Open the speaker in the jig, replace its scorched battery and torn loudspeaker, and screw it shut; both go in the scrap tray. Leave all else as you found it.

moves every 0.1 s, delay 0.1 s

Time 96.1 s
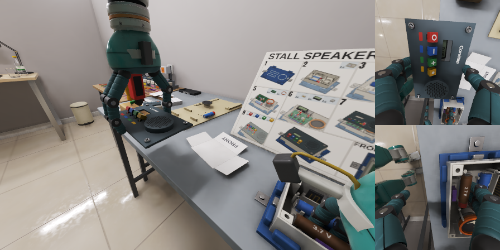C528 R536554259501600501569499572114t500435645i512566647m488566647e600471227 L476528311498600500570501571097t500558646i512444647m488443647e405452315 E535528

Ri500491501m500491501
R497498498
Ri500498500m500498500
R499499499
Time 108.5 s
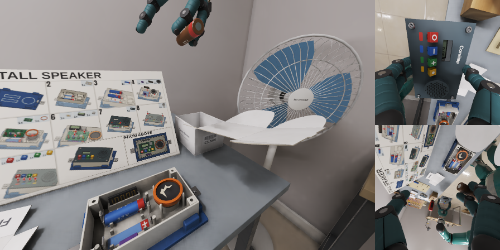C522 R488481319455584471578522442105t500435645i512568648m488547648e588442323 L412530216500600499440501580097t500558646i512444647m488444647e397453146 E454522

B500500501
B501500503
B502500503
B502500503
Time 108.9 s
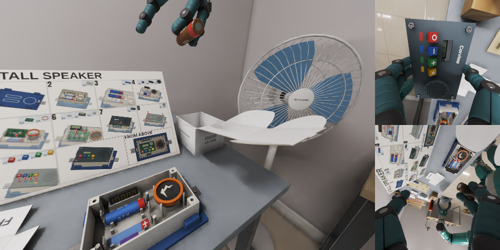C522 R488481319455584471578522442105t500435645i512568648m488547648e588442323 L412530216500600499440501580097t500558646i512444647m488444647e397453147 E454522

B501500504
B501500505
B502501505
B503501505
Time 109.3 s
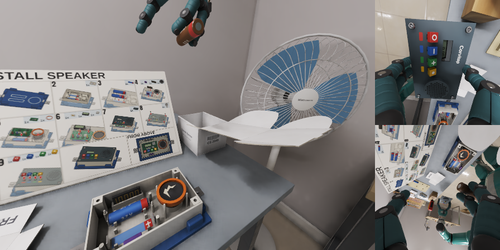C522 R488481319455584471578522442105t500435645i512568648m488547648e588442323 L412530216500600499440501580097t500558646i512444647m488444647e397453147 E454522

B503500506
B503500506
B503500506
B503500507
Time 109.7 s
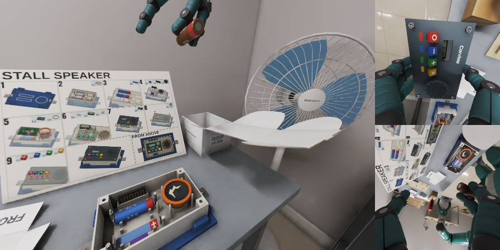C522 R488481319455584471578522442105t500435645i512568648m488547648e589442323 L412530216500600498440501580097t500558646i512444647m488444647e397453146 E454522

B503500508
B503500508
B503500508
B503500508
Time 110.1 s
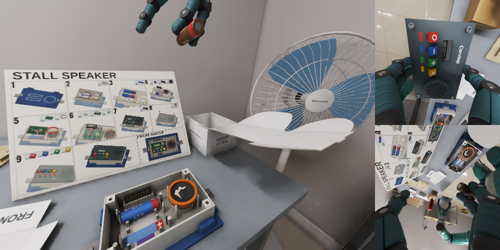C522 R488481319455584471578522442105t500435645i512568648m488547648e589442323 L412530216500600499440501580097t500558646i512444647m488444647e397453147 E454522

B504500509
B504500509
B504500509
B503500509
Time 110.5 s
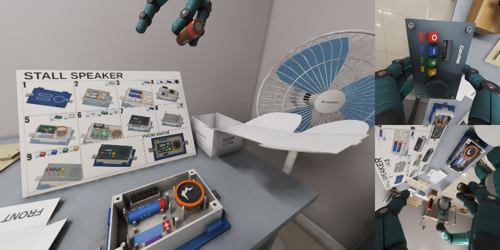C522 R488481319455584471578522442105t500435645i512568648m488547648e589442323 L412530216500600499440501580097t500558646i512444647m488444647e397453147 E454522

B504500509
B504500509
B504500509
B503500509
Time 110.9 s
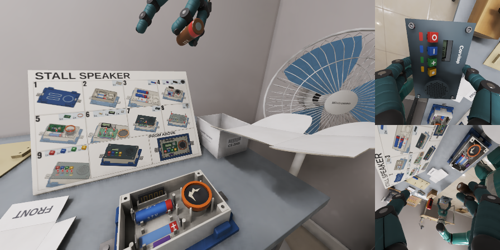C522 R488481319455584471578522442105t500435645i512568648m488547648e589442323 L412530216500600499440501580097t500558646i512444647m488444647e397453147 E454522

B503500509
B504500509
B504500508
B504500508
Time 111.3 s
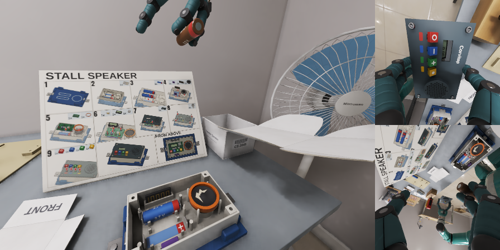C522 R488481319455584471578522442105t500435645i512568648m488547648e589443323 L412530216500600499440501580097t500558646i512444647m488444647e397453147 E454522

B503500508
B503500508
B503500507
B503500507
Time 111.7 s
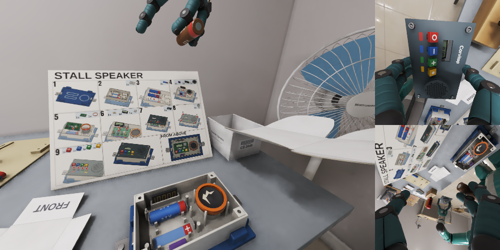C522 R488481319455584471578522442105t500435645i512568648m488547648e589442323 L412530216500600499440501580097t500558646i512444647m488444647e397453147 E454522

B503500507
B503500506
B502500505
B502500505
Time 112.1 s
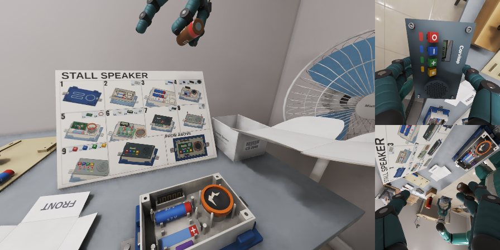C522 R488481319455584471578522442105t500435645i512568648m488547648e589442323 L412530216500600499440501580097t500558646i512444647m488444647e397453146 E454522

B502500505
B502500504
B501500503
B501500503
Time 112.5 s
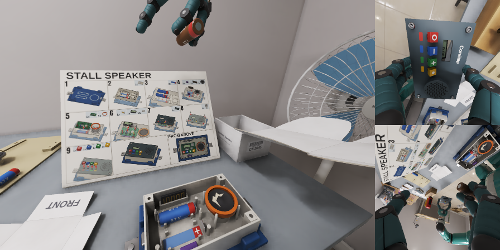C522 R488481319455584471578522442105t500435645i512568648m488547648e589442323 L412530216500600499440501580097t500558646i512444647m488444647e397453146 E454522

hold
B501500502
hold
hold
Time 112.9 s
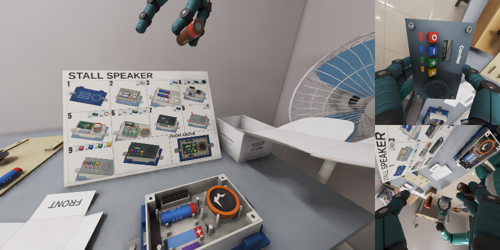C522 R488481319455584471578522442105t500435645i512568648m488547648e588442323 L412530216500600499440501580097t500558646i512444647m488444647e397453146 E454522

B501500502
B502500505
B503500509
B505500512
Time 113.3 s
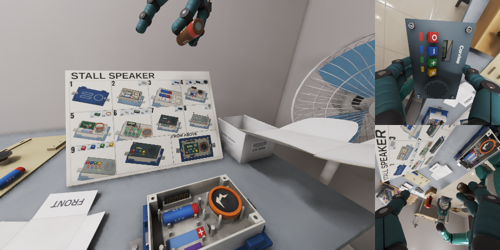C522 R488481319455584471578522442105t500435645i512568648m488547648e589442323 L412530216500600499440501580097t500558646i512444647m488444647e397453147 E454522

B506500514
B507501515
B507501516
B506500515
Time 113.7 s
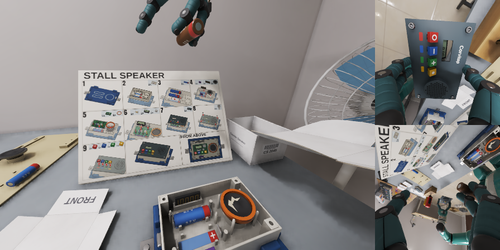C522 R488481319455584471578522442105t500435645i512568648m488547648e589442322 L412530216500600499440501580097t500558646i512444647m488444647e397453147 E454522

B505500513
B504500510
B503500507
B502500504
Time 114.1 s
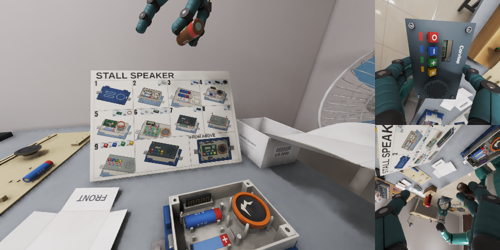C522 R488481319455584471578522442105t500435645i512568648m488547648e589442323 L412530216500600499440501580097t500558646i512444647m488444647e397453146 E454522

hold
hold
B500500501
B500500502
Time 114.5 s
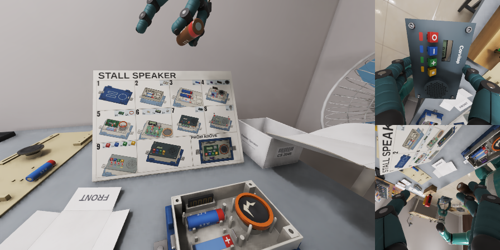C522 R488481319455584471578522442105t500435645i512568648m488547648e588442323 L412530216500600499440501580097t500558646i512444647m488444647e397453146 E454522

B501500503
B502500503
B502500504
B502500504
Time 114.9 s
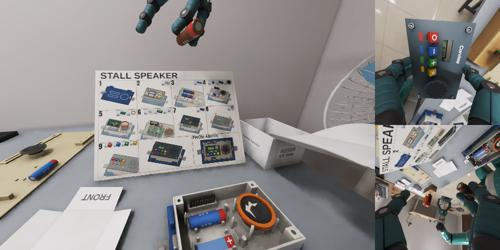C522 R488481319455584471578522442105t500435645i512568648m488547648e588442323 L412530216500600499440501580097t500558646i512444647m488444647e397453146 E454522

B502500505
B502500505
B502500506
B503500506
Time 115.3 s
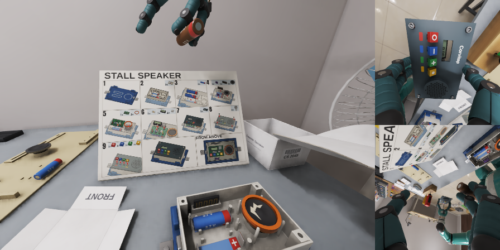C522 R488481319455584471578522442105t500435645i512568648m488547648e589442323 L412530216500600499440501580097t500558646i512444647m488444647e397453147 E454522

B503500507
B503500507
B503500507
B503500508
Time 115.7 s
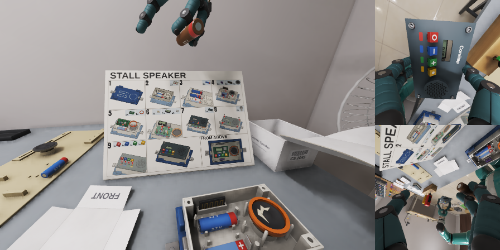C522 R488481319455584471578522442105t500435645i512568648m488547648e589442323 L412530216500600499440501580097t500558646i512444647m488444647e397453147 E454522

B503500508
B504500509
Lt500458494i500537497m500538498 B504500509
B504500509
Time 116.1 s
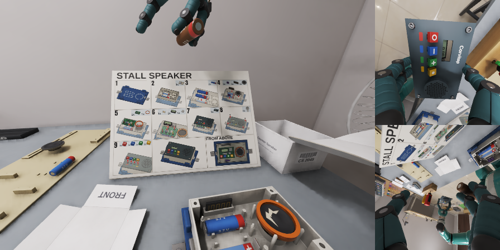C522 R488481319455584471578522442105t500435645i512568648m488547648e589442323 L412530216500600499440501580097t500558646i512444647m488444647e397453147 E454522

B503500508
B503500509
B504500509
B504500509
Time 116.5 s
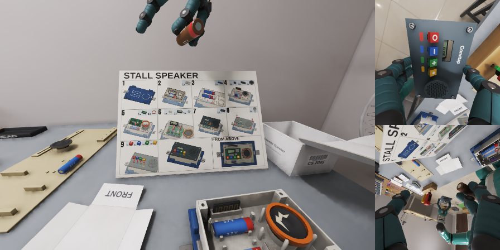C522 R488481319455584471578522442105t500435645i512568648m488547648e589442323 L412530216500600499440501580097t500559645i512445647m488445647e397453147 E454522

B504500509
B504500509
B504500509
B503500509
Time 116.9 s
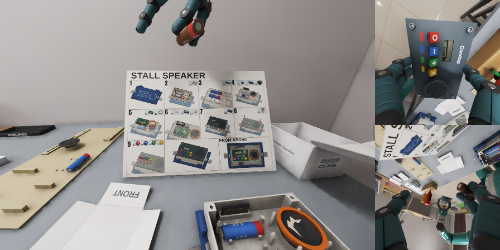C522 R488481319455584471578522442105t500435645i512568648m488547648e589442323 L412530216500600499440501580097t500559645i512445647m488445647e397453147 E454522

B503500509
B504500508
B504500508
B503500508
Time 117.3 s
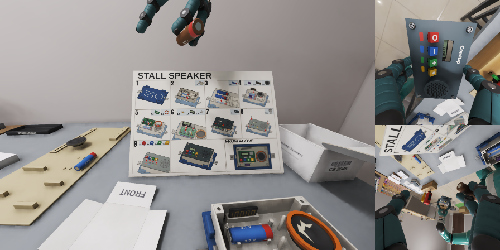C522 R488481319455584471578522442105t500435645i512568648m488547648e589442323 L412530216500600499440501580097t500559645i512445647m488445647e397453147 E454522

B503500507
B503500506
B503500506
B502500506
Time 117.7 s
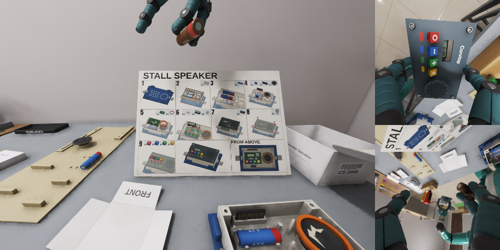C522 R488481319455584471578522442105t500435645i512568648m488547648e589442323 L412530216500600499440501580097t500559645i512445647m488445647e397453147 E454522

B502501506
B502501506
B502500505
B502500504
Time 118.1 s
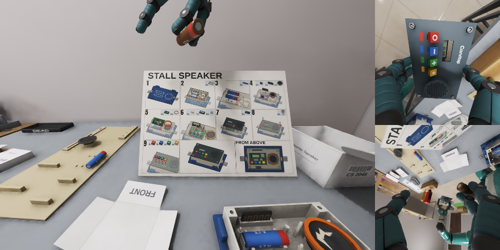C522 R488481319455584471578522442105t500435645i512568648m488547648e589442323 L412530216500600499440501580097t500559645i512445647m488445647e397453147 E454522

B502500503
B501500503
hold
B501500502
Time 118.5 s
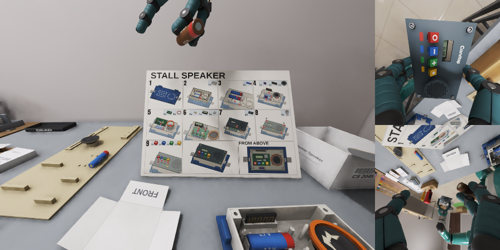C522 R488481319455584471578522442105t500435645i512568648m488547648e588442323 L412530216500600498440501580097t500559645i512445647m488445647e397453146 E454522

hold
hold
B503500508
B508500521
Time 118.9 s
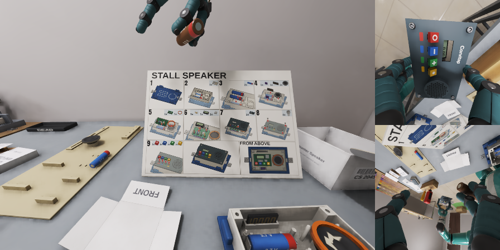C522 R488481319455584471578522442105t500435645i512568648m488547648e589442323 L412530216500600498440501580097t500559645i512445647m488445647e397453146 E454522

B512500530
B511500525
B506500512
hold
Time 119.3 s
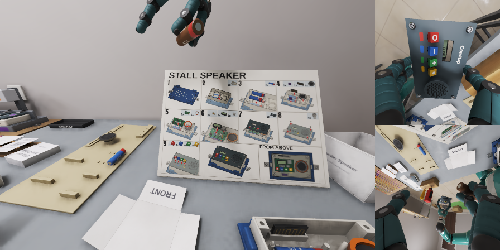C522 R488481319455584471579522442105t500435645i512568648m488547648e590442322 L412530216500600498440501580097t500559645i512445647m488445647e398453146 E454522

hold
hold
hold
hold
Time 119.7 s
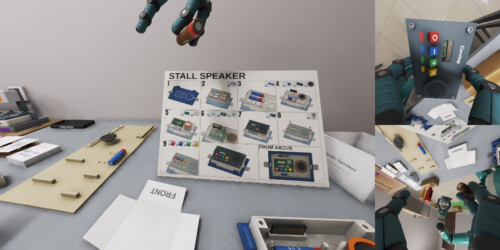C522 R488481319455584471578522442105t500435645i512568648m488547648e588442323 L412530216500600499440501580097t500559645i512445647m488445647e397453146 E454522

hold
hold
hold
Lt500456494m500536497
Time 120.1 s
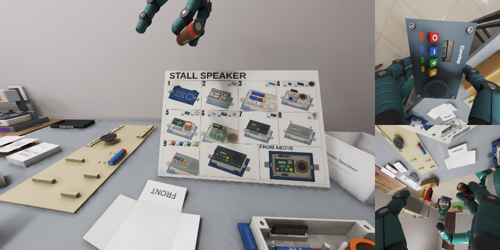C522 R488481319455584471578522442105t500435645i512568648m488547648e588442323 L412530216500600499440501580097t500559645i512445647m488445647e397453146 E454522

R502500502500501500500
R510500507499505499500
R520500514499510499500
R532500522498516499500
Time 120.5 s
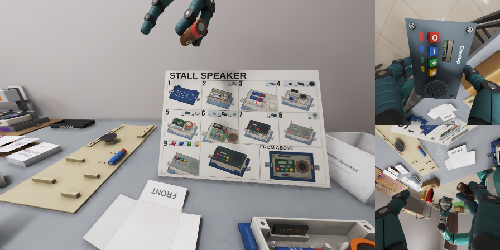C522 R491481321454584473576521438105t500435645i512568648m488547648e590443322 L412530216500600499440501580097t500559645i512445647m488444647e397453146 E454522

R542499529498521498500
R549499533498525498500
R551499535498526498500
R552499535497526497500
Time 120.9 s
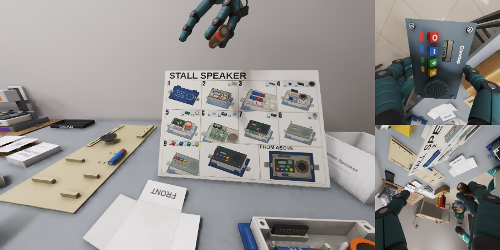C522 R509481334449585486552518417105t500435645i512568648m488547648e604444313 L412530216500600499440501580097t500559645i512445647m488444647e397453146 E454522

R551499536497526497500 L500500500
R551499536497527498500e521505478
R551499536498527498500
R552499536498527497500
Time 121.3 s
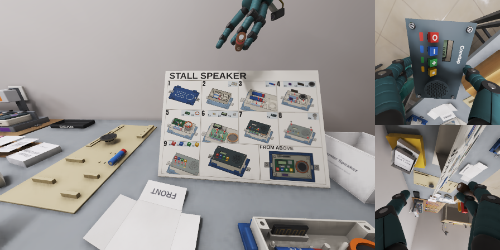C522 R530480350449586503516513402105t500435645i512568648m488547648e616446302 L412530216500600499440501580097t500559645i512445647m488444647e397453146 E454522

R551501536497527497500
R549502536497529497500
R549504537497530497500e504501493
R548507537497529498500
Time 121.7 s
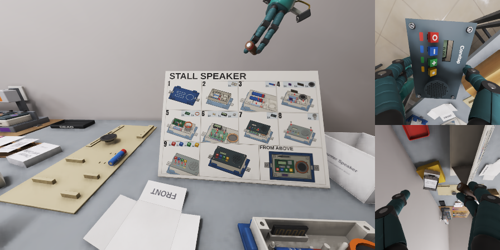C522 R552481366458588520475509404105t500435645i512568648m488547648e620445296 L412531216500600499440501580097t500559645i512445647m488444647e397453146 E454522

R547512539498527498500
R545518539498522499500
R541525538498518500500
R536534537498518500500
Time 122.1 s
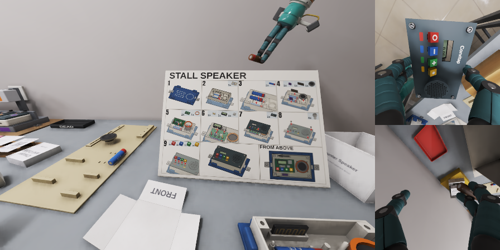C522 R572487383468590529443506418105t500435645i512568648m488547648e619445296 L412530216500600499440501580097t500559645i512445647m488444647e397453146 E454522

R530542534499518500500
R522549528500514500500
R516554521500508499500
R508554512500504499500
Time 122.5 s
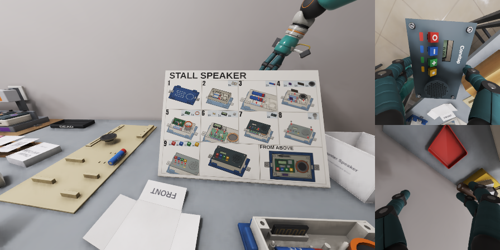C522 R584506397475591534426504433105t500435645i512568648m488547648e615445302 L412530216500600499440501580097t500559645i512445647m488444647e397453146 E454522

R502549506
R500537502
R500523501
R500510500
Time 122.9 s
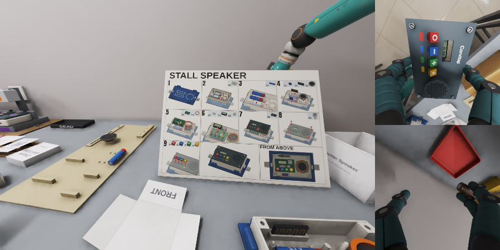C522 R586525399476591534424505435105t500435645i512568648m488547648e611447308 L412530216500600498440501580097t500559645i512445647m488444647e397453146 E454522

hold
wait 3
R499499500
hold
R499499500
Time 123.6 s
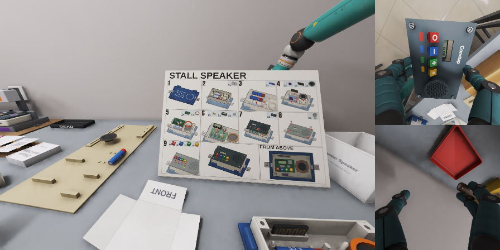C522 R585526399476591534424505435105t500435645i512568648m488547648e611448309 L412530216500600498440501580097t500559645i512445647m488444647e397453146 E454522

hold
hold
R500508500
R499517500
R498529499
